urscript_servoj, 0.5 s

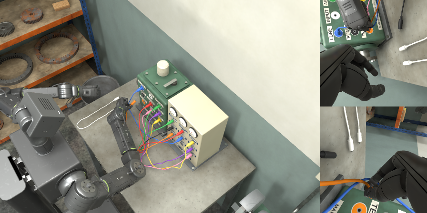R joints 48 -4 -75 80 5 -46 -20, 527 219 96, 81 2 -58, -2 100 0, 0, tips 11 29 105, 14 43 105, 5 38 54, -8 36 48, -18 34 44. L joints -48 64 29 138 26 -41 -17, 415 374 146, 55 49 -67, -67 75 0, 9, tips 12 -24 104, 13 -55 105, 5 -36 62, -8 -34 56, -18 -33 50. Torso joints 791. Base. Camera 72 -688 1464, 34 47 -81, 80 -60 -1
servoj([0.8305, -0.0721, -1.3086, 1.4009, 0.0817, -0.8048, -0.3539]) # right
rq_move(255) # right
set_thumb([0.011, 0.029, 0.105]) # right
set_index([0.014, 0.043, 0.105]) # right
set_middle([0.005, 0.038, 0.054]) # right
set_ring([-0.008, 0.036, 0.048]) # right
set_little([-0.018, 0.034, 0.044]) # right
servoj([-0.8293, 1.1126, 0.5074, 2.4062, 0.4542, -0.7200, -0.2895]) # left
rq_move(225) # left
set_thumb([0.012, -0.024, 0.104]) # left
set_index([0.013, -0.055, 0.105]) # left
set_middle([0.005, -0.036, 0.062]) # left
set_ring([-0.008, -0.034, 0.056]) # left
set_little([-0.018, -0.033, 0.050]) # left
set_torso([0.791])
set_base([0.000, 0.000, 0.0000])

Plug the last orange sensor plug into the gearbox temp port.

servoj([0.8928, -0.0622, -1.3663, 1.3304, 0.1183, -0.7326, -0.2958]) # right
rq_move(254) # right
set_thumb([0.013, 0.040, 0.102]) # right
set_index([0.015, 0.035, 0.103]) # right
set_middle([0.005, 0.037, 0.056]) # right
set_ring([-0.008, 0.035, 0.049]) # right
set_little([-0.018, 0.034, 0.045]) # right
servoj([-0.8308, 1.1128, 0.5096, 2.4055, 0.4568, -0.7182, -0.2909]) # left
set_index([0.012, -0.055, 0.105]) # left
set_base([0.000, 0.000, 0.0001])
